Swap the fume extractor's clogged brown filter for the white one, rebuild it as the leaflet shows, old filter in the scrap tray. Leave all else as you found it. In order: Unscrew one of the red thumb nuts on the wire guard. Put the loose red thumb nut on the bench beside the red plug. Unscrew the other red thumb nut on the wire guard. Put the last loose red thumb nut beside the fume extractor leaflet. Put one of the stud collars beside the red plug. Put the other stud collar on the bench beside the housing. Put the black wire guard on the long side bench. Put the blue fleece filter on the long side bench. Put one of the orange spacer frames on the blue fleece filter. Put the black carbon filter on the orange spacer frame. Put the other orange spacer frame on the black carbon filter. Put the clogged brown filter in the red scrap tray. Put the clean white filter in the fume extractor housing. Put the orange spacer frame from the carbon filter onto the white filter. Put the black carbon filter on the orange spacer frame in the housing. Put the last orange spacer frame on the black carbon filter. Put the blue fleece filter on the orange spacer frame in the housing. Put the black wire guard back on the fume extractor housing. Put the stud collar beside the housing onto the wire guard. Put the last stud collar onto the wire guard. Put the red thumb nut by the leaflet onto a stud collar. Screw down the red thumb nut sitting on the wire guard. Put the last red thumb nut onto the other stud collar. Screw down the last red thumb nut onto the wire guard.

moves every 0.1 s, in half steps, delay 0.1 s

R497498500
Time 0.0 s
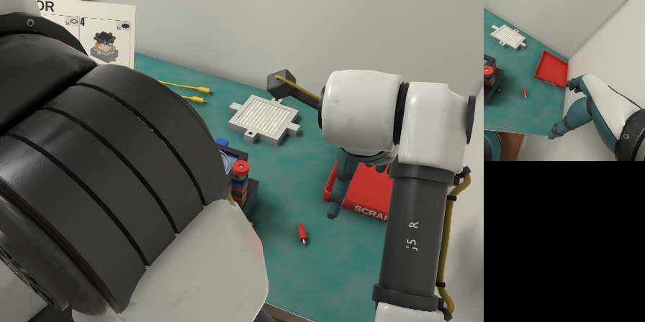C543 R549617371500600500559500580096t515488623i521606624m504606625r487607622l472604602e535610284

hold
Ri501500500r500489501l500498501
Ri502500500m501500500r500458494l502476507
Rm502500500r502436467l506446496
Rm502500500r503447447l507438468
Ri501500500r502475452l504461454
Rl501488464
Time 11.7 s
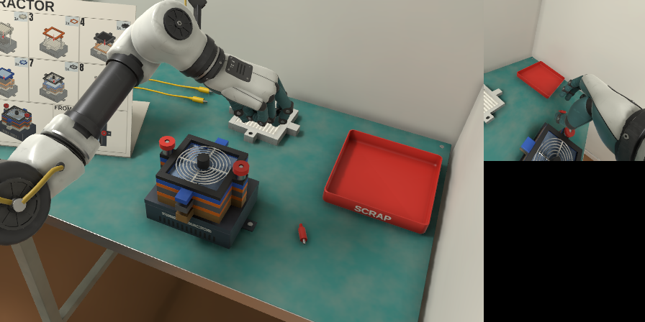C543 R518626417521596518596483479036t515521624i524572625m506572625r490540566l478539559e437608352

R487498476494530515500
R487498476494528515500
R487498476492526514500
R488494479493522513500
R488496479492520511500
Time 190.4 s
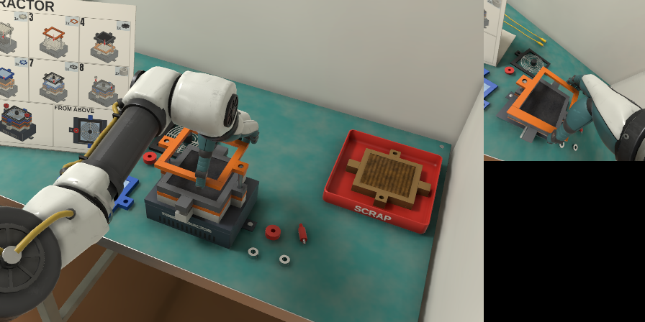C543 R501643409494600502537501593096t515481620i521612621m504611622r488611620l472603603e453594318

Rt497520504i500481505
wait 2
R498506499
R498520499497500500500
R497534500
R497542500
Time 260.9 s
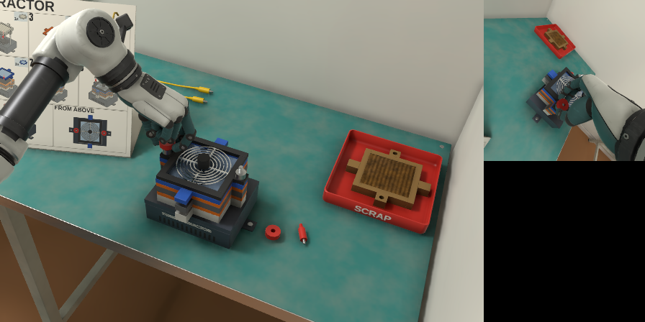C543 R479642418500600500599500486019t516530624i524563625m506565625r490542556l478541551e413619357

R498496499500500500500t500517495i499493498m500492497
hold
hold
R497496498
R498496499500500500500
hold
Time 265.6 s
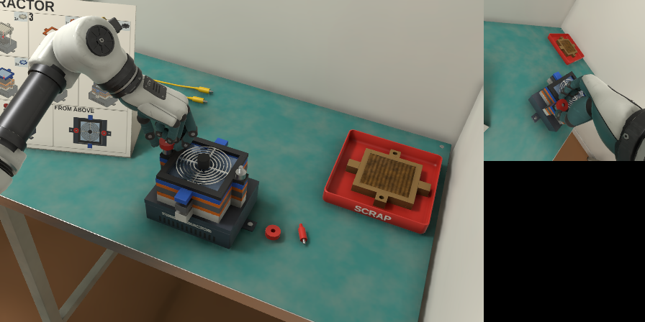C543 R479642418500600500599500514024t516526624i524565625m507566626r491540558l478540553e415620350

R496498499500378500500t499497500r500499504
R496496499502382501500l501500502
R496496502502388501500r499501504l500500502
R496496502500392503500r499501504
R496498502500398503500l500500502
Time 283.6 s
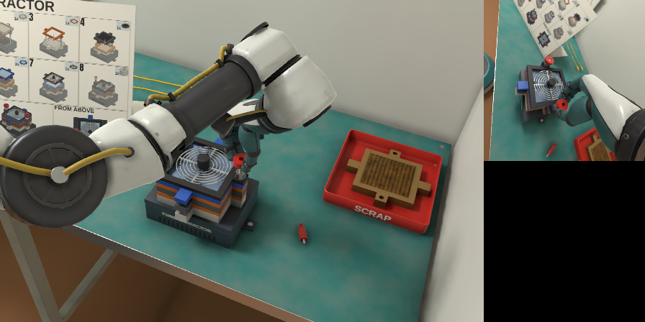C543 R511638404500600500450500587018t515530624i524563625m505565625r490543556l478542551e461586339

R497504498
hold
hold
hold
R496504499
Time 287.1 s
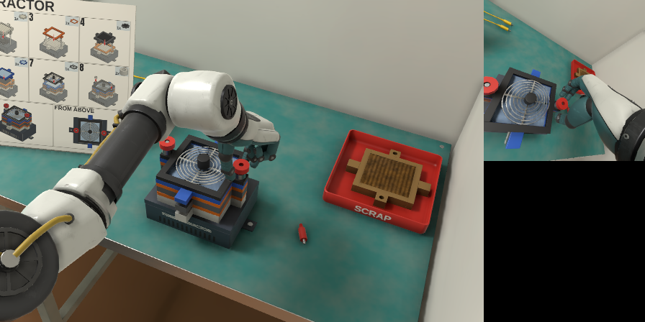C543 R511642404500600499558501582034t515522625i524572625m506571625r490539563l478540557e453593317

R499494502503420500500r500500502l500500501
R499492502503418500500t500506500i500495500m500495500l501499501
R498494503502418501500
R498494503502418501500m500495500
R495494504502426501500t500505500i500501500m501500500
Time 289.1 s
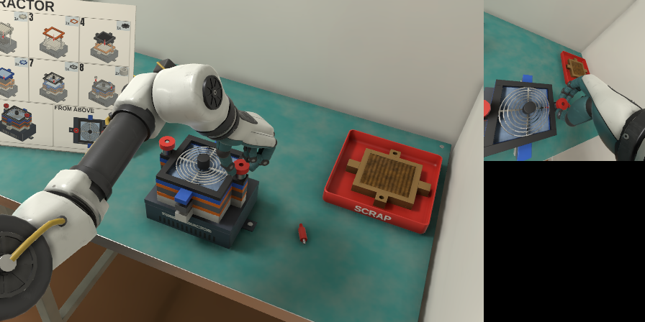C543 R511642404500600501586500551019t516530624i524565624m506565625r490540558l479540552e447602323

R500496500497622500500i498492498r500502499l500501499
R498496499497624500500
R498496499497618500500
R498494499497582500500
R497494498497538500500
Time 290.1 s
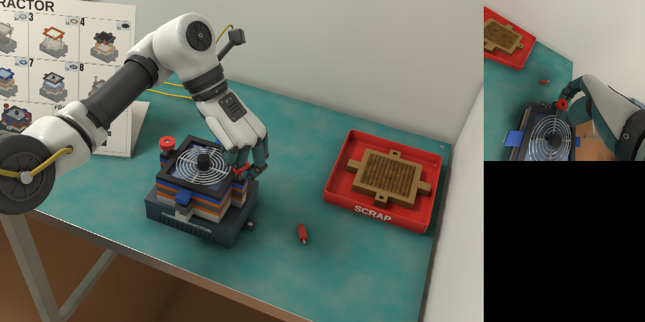C543 R511642405500600500580500440019t515530624i523564625m506564625r490542556l478542551e436606360

R500496497499402502500t499497500i500502500m500503500
R500496497500382500500t499496500i500504500m500505500
R497496498500378500500t498495499i500506500m500506500r500499502l500499501
R496496499500376500500r500498506l500498505
R494498501502380501500t500497500l500498504
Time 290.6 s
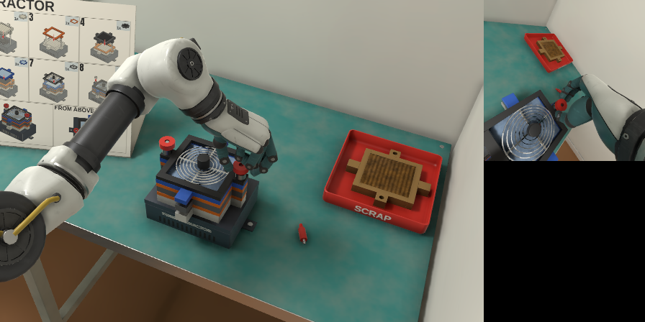C543 R512641404500600499599500515029t515525624i523568625m506569625r490542556l478541551e441608335

R494496501502390501500l501499506
R496496502502402501500r500500502
R496496502502412501500r500500502l501500504
R497498500500416503500r500500502l500500502
R500496500500418503500m501501500r500500502
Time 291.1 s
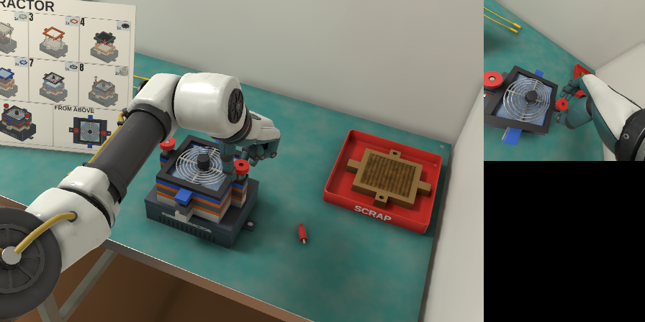C543 R511642404501600499550500587034t515522624i523571625m506571625r490540563l479539558e454592317

R500496500502420501500t500505500i500496500m501496500r500500502l500500501
R497496500502420501500r500500502
R496496502500418500500t500505500
R496496502500420500500t500504500i500501500m500496500
R496494502502434501500t500504500m500501500
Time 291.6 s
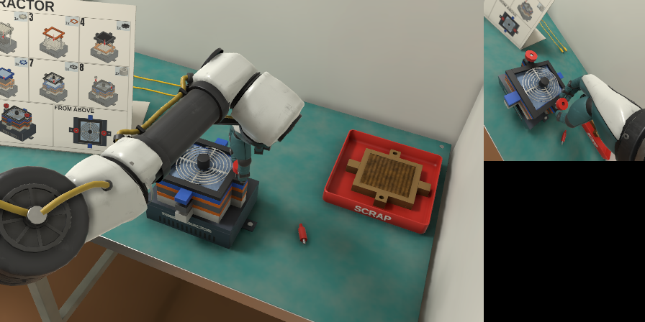C543 R512642404500600499483501599027t515526624i523568625m506568625r490540566l479539560e459588328

R494494501502462501500t500504500
R496496499500508500500t500502499i500499500m500499500
R497498498498550499500t500510497i500495499m500495499r500500498l500500498
R498496496498574499500t501517495i499491499m499491498r500500497
R497494498500580500500t502519494i499491498m499491497l501500497
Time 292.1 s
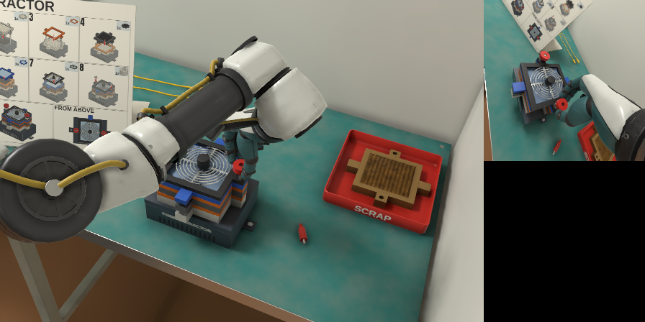C543 R512642404500600500468500595024t515528624i523568625m506566625r490540566l479539559e459588333

R496496499501580498500m499490496r500500497
R496496502501580498500t502517494i499492497m500489496r500500497l501501497
R496496502501578498500t502517495i499492498
R496494502502580501500r500500497l500500498
R496494502500586500500r500500497l500500498
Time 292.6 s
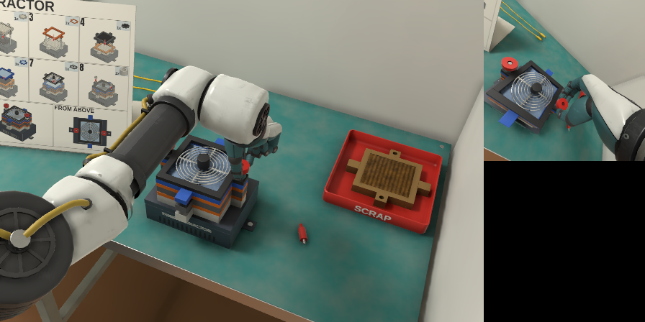C543 R511642404500600499535500594020t515530624i523565625m506565625r490540561l479540555e456589317

R496496502500590500500
R499496502500600500500r500501498l500501498
R499496502500610500500
R499496502498620499500
R499496502498624499500t502519494m499491497r499501499l500501499
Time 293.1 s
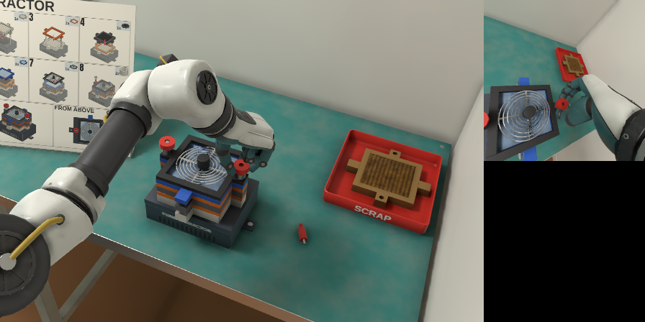C543 R511642404499600501591500541020t515530624i523565625m507565625r490541558l479541552e445604326

R499496502497624500500
R498496499497622500500
R498496499497592500500t501510497i500497499m500496498
R498494499497536500500t501500500i500501500m501500500r501500500l500499500
R497496498497472500500t501498500i500502500m501502500
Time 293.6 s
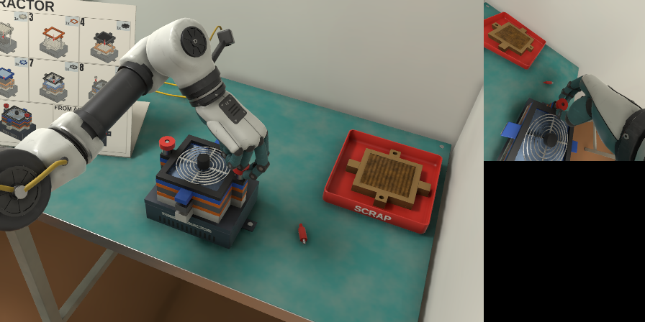C543 R511642405500600501584500446020t515530624i523564625m506564625r490542557l478542552e436607358

R498496496499420502500t501496500i500505500m500504500
R498496496499390502500t500494500i500505500m500506500r500499502l500500502
R498496496500380500500t499494500r500497503l501498503
R496498499500378500500t500496500i500502500r499499506l501499505
R494498501500378500500t500499500
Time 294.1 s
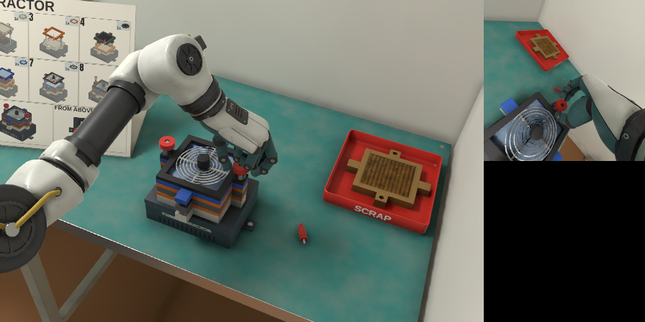C543 R512641404500600500600500505032t515523624i523570625m506571625r491540559l478540553e440609338

R494496501499382502500i500501500r500500503l500500503
R496496502502396501500t500501500r500500502
R497496500502408501500r500500502l500500502
R500498500502414501500r500500502
R500496500500418503500
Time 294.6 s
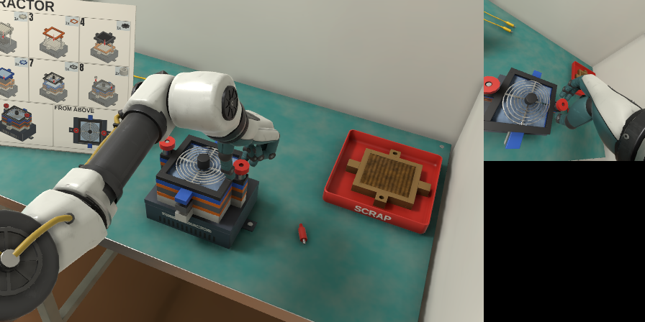C543 R511642404501600499556500583034t515522624i523571625m506571625r490540564l478539558e453593317

R500496500500420503500t500501500m500499500r500500501l500500501
R499496502502420501500t500505500i500496500m500495500
R497496500502418501500
R497494500500416500500t500504500m500495500
R496494502500428500500t500504500i500497500m500495500
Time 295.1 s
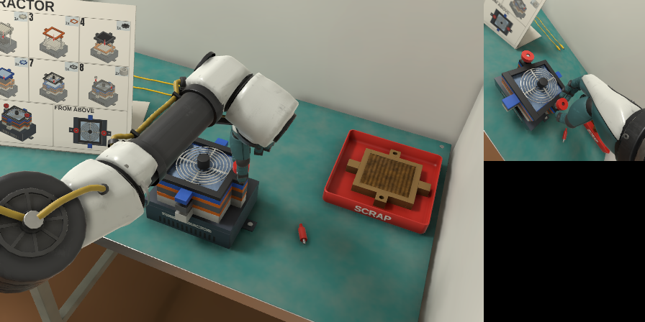C543 R512642404500600500490500599027t515526624i523568625m506568625r490540566l478540559e459588325

R494496501500444500500t500504500i500496500m500499500
R496496499500486500500t500501500m500501500
R497496498500532500500t500499500i500496501
R498496496500564500500i500496501
R495496497500576500500t500507498i500498499m500496499
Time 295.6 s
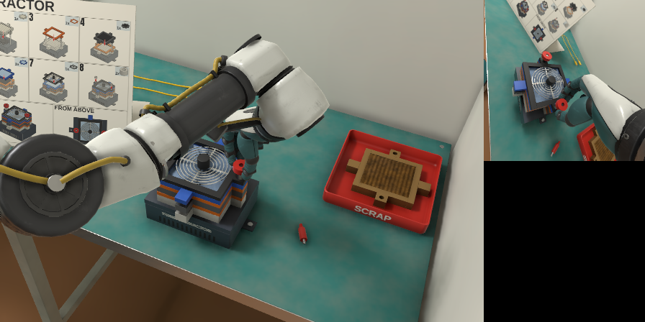C543 R512642404500600500463500593024t515527625i524565625m506566626r490540566l478540559e460588335

R497498498500580500500t501515496i499495497m500492497r500501498l501500498
R498498499500582500500t501521494i498492496m499489496r500500497
R499496502501580498500m499489496l501500497
R499496502501580498500t501517495r500500497
R499496502501582498500t500515496i499492498r500500497l501500498
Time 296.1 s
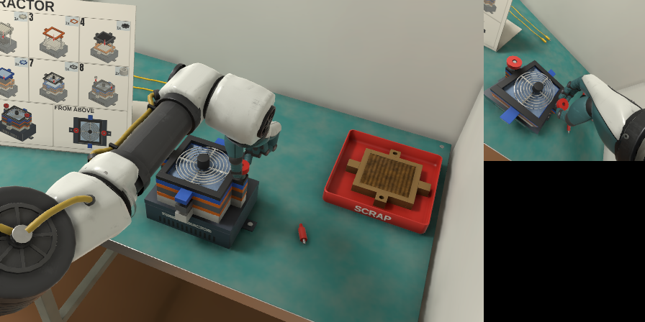C543 R511642404499600499528501596018t516531624i523564625m506566625r490540563l479540557e457588318

R500496500500588500500t500513496i499493498m500491497l500500498
R500496500500594500500t499511497i499494499m500492498r500500497l500500498
R500496500498604499500m500492497l500500498
R501496498498614499500r500501497l500501498
R501498498498620499500
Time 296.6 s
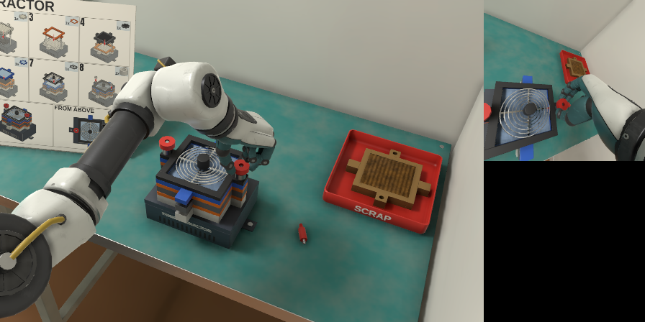C543 R511642405499600501587501549019t516531624i524564625m506566626r490540559l479540554e446602324

R500498497498624499500l500501498
R498496496497622498500
R498496496497614498500i499495498m500494498r499501499l500501498
R497496498497574498500
R495496497498534499500
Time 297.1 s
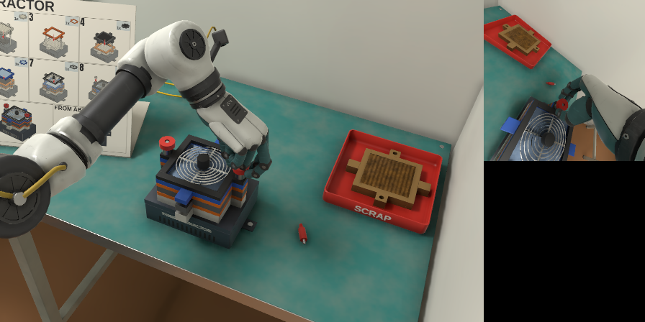C543 R511642405500600501587500451019t516530624i523563625m506565625r490541557l478541552e437608356

R496496495m499493497r500502499
Rt499515495m499492497
Rt499517495i499494498m499491497
R496496499500500500500t499518494i499493498
hold
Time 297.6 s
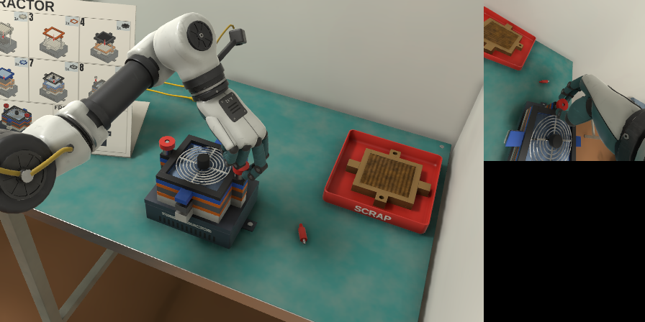C543 R511642405500600500579500438019t516530624i523564625m506565625r490543556l478542551e436606361

R497496498m500490496
Rt499516495
R497496498500496500500t499512496i499495498m500492497
R498496496500486500500t500504499i500498499m500497499
R496496495500468500500t500499500i500501500m500501500
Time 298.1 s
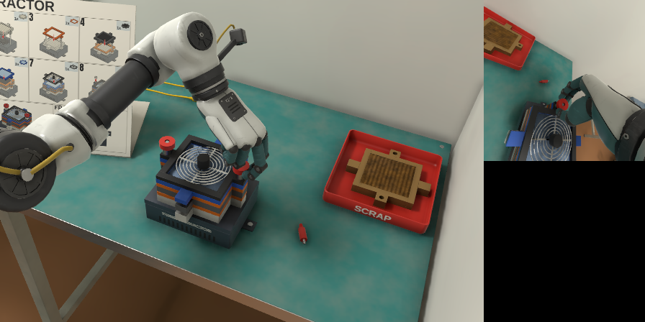C543 R511642405500600500578500438019t516531624i524564625m506565625r490543556l478542551e436606362

R496496495500432500500t500497500i500503500m500504500
R498496496500400500500t499496500i500505500m500506500
R500496497500380500500t498493500i500507500m500506500r500498504l500499504
R498496499502376501500t498494500i500505500m500503500r500499503l500499503
R496494502502374501500t499496500r500498507l501498506
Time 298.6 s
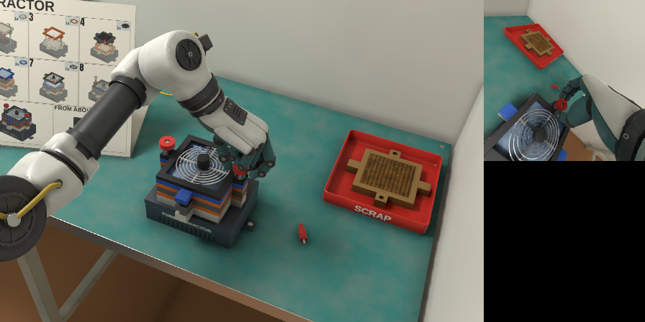C543 R512642404500600499600500493029t516525624i524569625m506571625r490543557l478541551e438609343

R495494504503374500500t499499500r500500504l500500503
R494492505503388500500r500500504l500500503
R495494504504402501500r500500502l500500502
R495492504504410501500r500500502
R496494502503414500500
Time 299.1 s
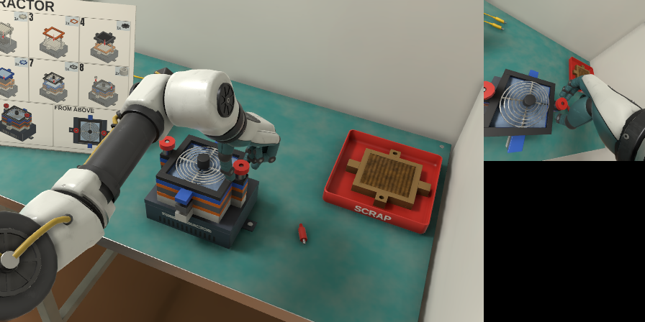C543 R512642404500600499563501578035t515522624i524572625m506572625r490541563l478540557e452595318

R495494504502416501500r500500502l500500501
R495494504502418501500t500505500i500496500m500495500r500499502l501499502
R498492503502418501500
R496494502503416500500m500495500
R496494502503420500500t500504500i500496500m500494500
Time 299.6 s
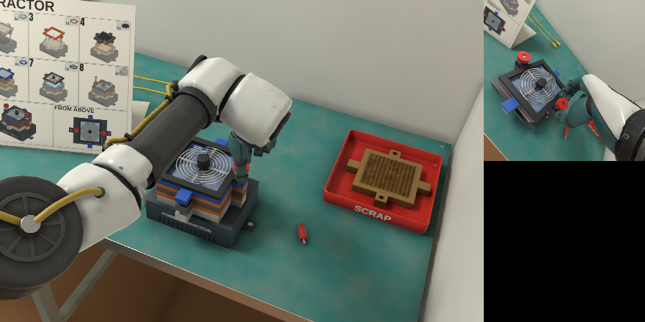C543 R512642404500600499497501600028t515525624i524569625m506568626r490540566l479539560e458588324

R496496502500436500500t500504500m500500499
R496496502500462500500i500496500
R496496499500508500500t500499500i500496500
R497496498498550499500t500506499i499499500m500496500r500500499l500500499
R496496495498572499500t501514496i499496498m500491498r500500497l500500498
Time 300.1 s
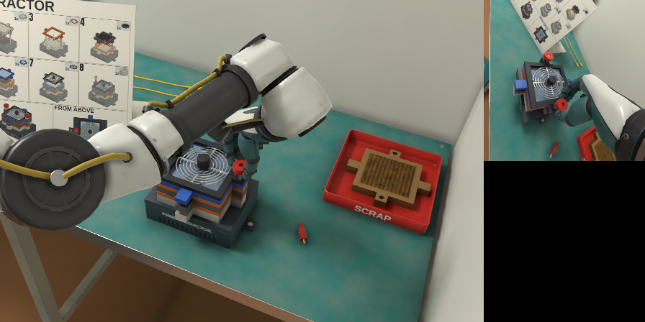C543 R512642405500600500458500591024t515527625i524564625m506567625r490540566l479539560e460587338

R497496498501580498500t503521494i498493498m499488497l501500497
R496496499501580498500t503517495m499491497r500500497
R496496502501580498500t503517494i499491497m499490496r500500497l501501497
R496496502502578501500m500490496r500500497
R496496502503580500500r500500497l500500498
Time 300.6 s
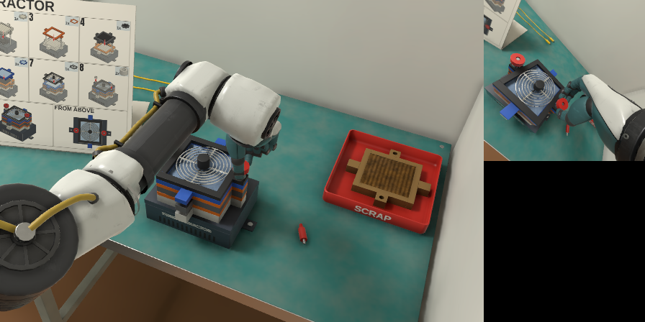C543 R511642404500600499522501598019t515530624i523565625m506565625r490540563l479539557e457588319

R497494500500586500500t501514496i499494498m500492497r500500497l500500498
R497494500500592500500t502516495i499493498m500491496l500500498
R499494502500600500500t502517495i498492498m500490496r500501497l500501498
R499496502498610499500l500501498
R497496500498618499500
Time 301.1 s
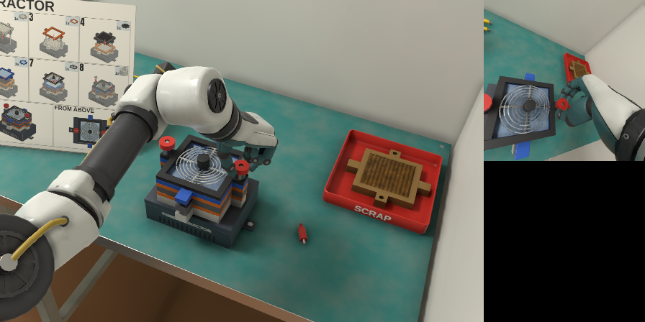C543 R511642404499600501583500556019t515530624i524564625m506564625r490540559l479540553e448600322

R498496499498622499500r499501498l500501499
R498496499497622500500
R498496499497622500500
R497494500497592500500t500509498i500496499m500496499
R497494498498536499500t500501500i500501500m500501500r501500501
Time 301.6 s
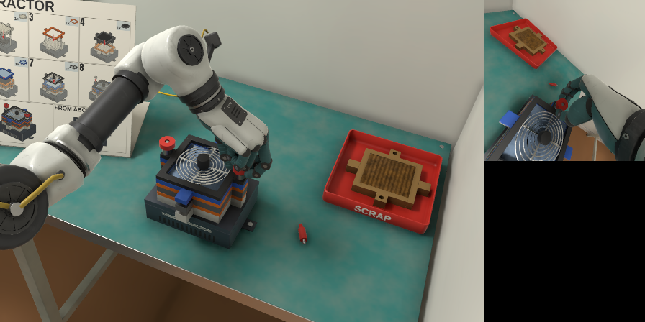C543 R511642404499600501591501459019t515529624i523564625m506564625r490542556l478541551e437609353

R497494498498470499500t501498500i500503500m500502500
R498496496500420500500t501496500i500505500m500504500
R498496496500390500500t500495500i500506500m500506500r500499502l500499502
R497496498500378500500t499495500r499500504l500499504
R496496502500376500500r499499503l500499503
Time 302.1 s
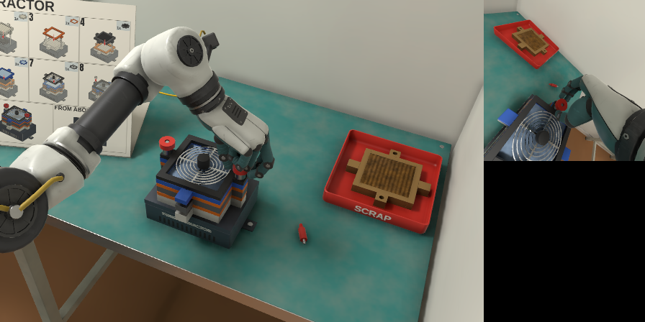C543 R512642404500600500599500483028t516525624i524568625m507568625r491541558l478541552e438609346

R496496502502376501500t500499500l501499505
R496496502502382501500r500500504
R496494502502396501500l501499504
R495494504503408502500l500500502
R496496502503414502500r500500502
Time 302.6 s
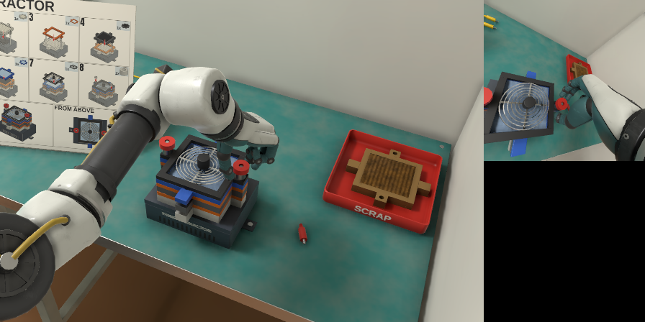C543 R511642404500600498568501574034t515522624i524571625m507571625r490541563l479539558e451596319

R497496500502418501500
R499496502503422500500t500501500m500499500r500499502
R499494502502420501500t500505500i500496500m500495500
R497496500502418501500r500500501
R496494502502416501500t500505500m500495500
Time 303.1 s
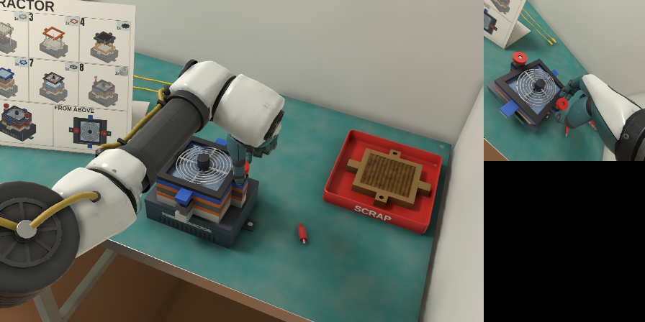C543 R512642404500600499505501600032t515523624i524571625m507570625r490540566l479539559e458588322

R496496502502428501500t500504500i500496500m499500500
R495496504500444500500t500504500m500501500
R494496501500486500500t500499500i500496500
R497496498498530499500t500501500i500501500m500499500
R498496496498564499500t500510497i500498499m500495498r500500498l500500499
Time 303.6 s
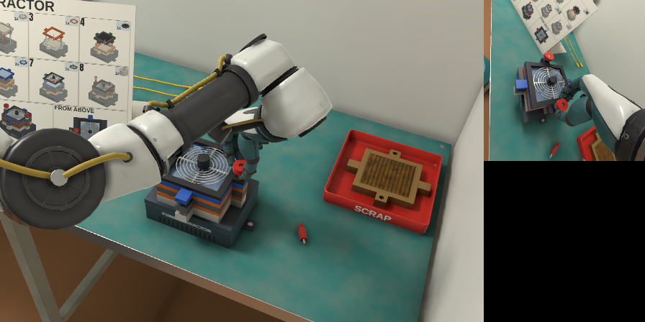C543 R511642405500600500456500590025t516526625i524565625m506568625r490540566l479539559e460587339

R497496498501576498500t501517495i499494498m500492497r500500497l501500497
R496496499501582498500t502520494i499491498m500491497
R496496499501582498500t502515496i499493498m500493498r500500497
R496496502500580500500t502511497i499494498m499494498r500500497l501500498
R496494502502578501500t502513496m499493497l500500498
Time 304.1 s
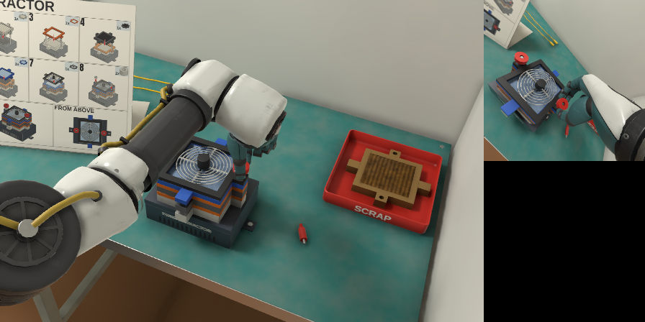C543 R511642404500600499516501599019t515531624i524565625m507566625r490540563l479539556e457588319

R496496502502582501500t503515495i498492498m499492497r500500497l500500498
R499496502501588498500t503518494m500492497r500500497l500500498
R499494502498594499500t503516495l500501498
R499494502498604499500t502517494r500501497l500501498
R500496500498616499500i499491497l500501498
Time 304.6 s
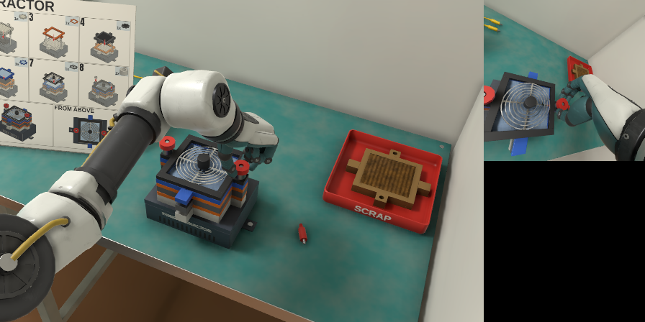C543 R511642404500600500577500564019t515530624i523565625m506565625r490540559l479540553e449599320

R500496500498622499500
R500496500497622500500r500501499l500501499
R498496499497622500500
R498494499497616500500
R497494498497578500500t502519494i499493498r499501499
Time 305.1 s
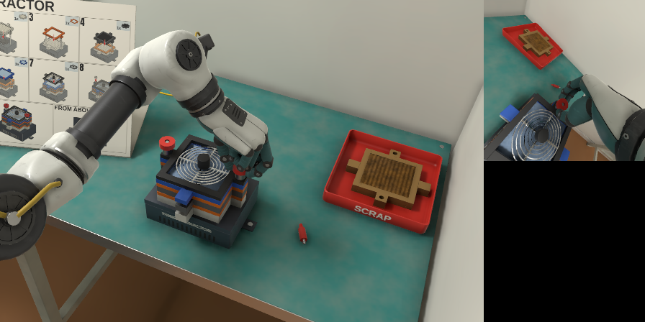C543 R511642405500600501595501469019t515530624i524563624m506564624r490541557l478541551e437609350

R497494498498532499500t502516496i499495499m500494498
Rt503513497i499496499m500495498r499502499
Rt503515496i499495499m500494498
Rt503518495i499493498m499493498
R497494498499498502500t501513496i499495498m499495498
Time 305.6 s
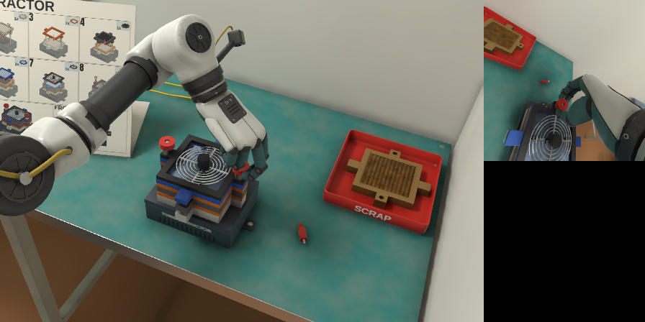C543 R511642405501600501579500439020t515529624i524564625m507565624r490543556l478541551e436606361

R498494499499488502500t500504499i500499499m500499499r500499500
R498494499499468502500t500498500i500501500m501501500
R497496498500432500500t500496500i500503500m501504500
R498496496500398500500t500494500i500506500m500506500
R498496496500382500500t499494500i500506500m500506500r500499502l501498503
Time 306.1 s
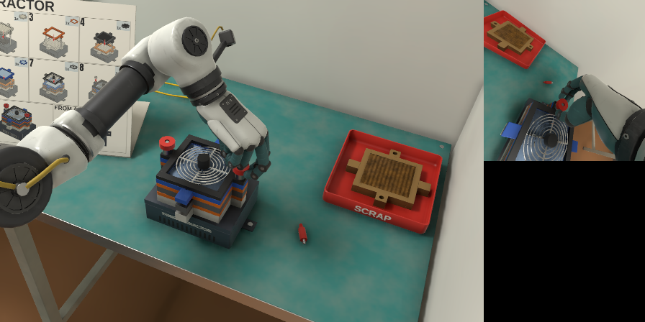C543 R512642405500600500590500457024t516527624i524565625m507566625r490542556l478541551e436608354

R498496499500376500500t499496500m500503501r500498506l501498505
R494498501502376501500t500499500i500502501r500499505l500499504
R493498503502378501500l500499502
R493496503502390501500r500500502l500500502
R496494502502404501500r500500502
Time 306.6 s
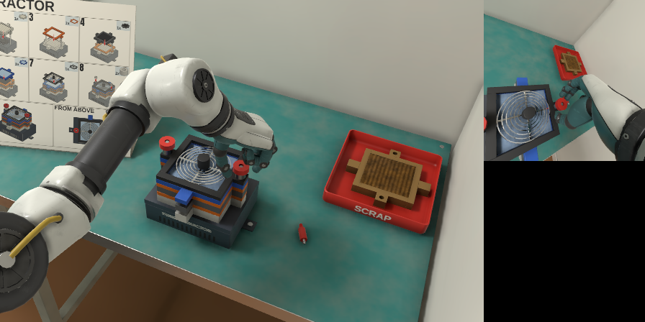C543 R511642404500600499584500555034t515522624i524572625m507571626r490541561l478540555e447602323

R497496500502412501500
R499496502502418501500r500500502l501500502
R499496502502420501500r500500502
R499496502500420503500t500505500i500494500m500494500r500500503l501500502
R498496499500418503500
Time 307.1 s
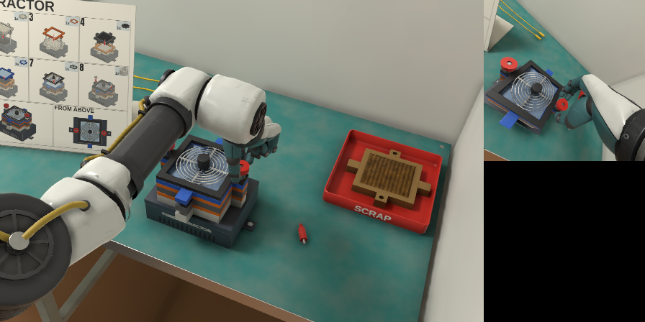C543 R511642404501600499523501597034t515522624i524572626m507571626r490541564l479539558e457589318

R497496500502416501500i500494500m500494500l500500501
R496496502502422501500t500504500i500494500m500499500
R493496503500436500500t500504500i499498499
hold
R497496498498512499500t500506499i499496499m499495499r500500499
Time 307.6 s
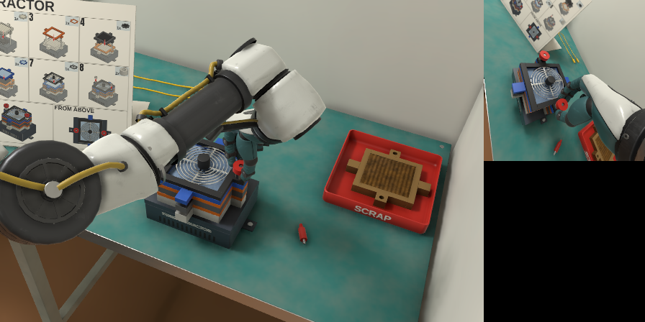C543 R512642405500600500459500591023t516527625i524564626m507566626r490541566l479539560e460588337

R500496497500552500500t501513496i499492498m499492497r500500497l500500497
R498496496500574500500t501515495i499491498m499491497l501500497
R497496498501582498500m500493497r500500497
R496496499501582498500t502515495i499490497m500492497r500500497l501501497
R496496499501580498500t503517495i498489497
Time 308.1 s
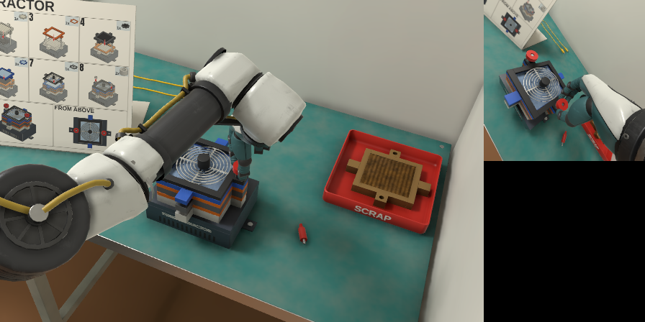C543 R511642404500600499496501600019t515529624i524564625m506564625r490541563l479539557e458588324

R497496500500580500500m500491497r500500497
R497496500500582500500m500491496r500501497l500500498
R497496500501586498500i498489496l500500498
R496496499500590497500
R496496499498600499500r500501497l500501498
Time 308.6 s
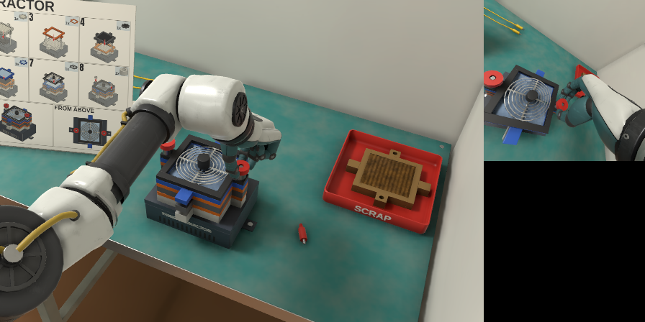C543 R511642404499600500561500580019t515529624i524563625m506563625r490541559l479540553e452594317

R497496500498612499500
R497496500498620499500
R497494500498624499500
R497496500498622499500
R497496500498624499500t503517495m499493497r500501499
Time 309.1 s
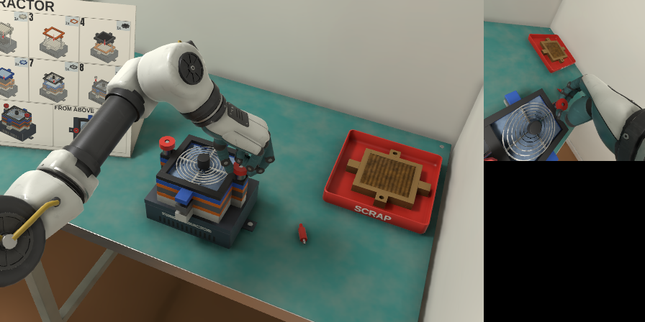C543 R511642404499600501600501498019t515529624i524563625m507563625r490542556l478541551e439609340

R496494499497588500500t501508498i499495499m500496499r500501500
R496494499497530500500t501500500i500501500m500501500r500499500
R497494498498466499500t500497500i500502500m501502500r500499500
R497496498498416499500t501496500i500504500m500504500
R497496498500388500500t500494500i500506500m500507500r500499502l500499501
